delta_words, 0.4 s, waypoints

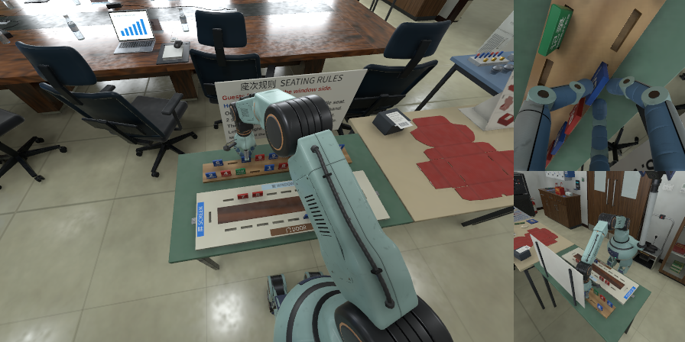R -51 682 536, 0 100 -1, -16 2 99, 19, tips 0 -17 146, 15 9 147, -15 9 146. Base. Camera 719, 0 83 55, 100 0 0

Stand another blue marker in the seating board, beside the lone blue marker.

R down 11 close 9t500502500i498499499m506496500
